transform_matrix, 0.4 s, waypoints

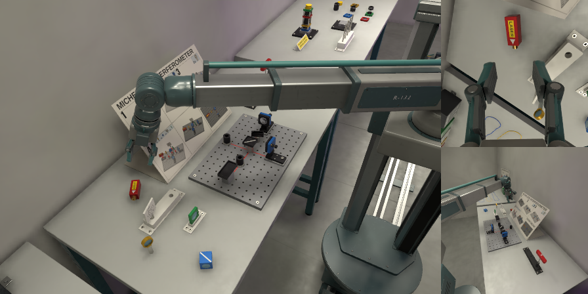R 561 -692 161, 16 -28 -95, -50 80 -32, 45. Base. Camera 988 -131 800, -61 -41 -68, -51 86 -6
matrix: -0.851 -0.500 0.158 0.561 -0.524 0.805 -0.278 -0.692 0.011 -0.320 -0.947 0.161; gripper: 0.045
base: 0.000 0.000 0.000

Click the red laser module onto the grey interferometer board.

matrix: -0.783 -0.576 -0.233 0.587 -0.551 0.817 -0.168 -0.735 0.287 -0.003 -0.958 0.058
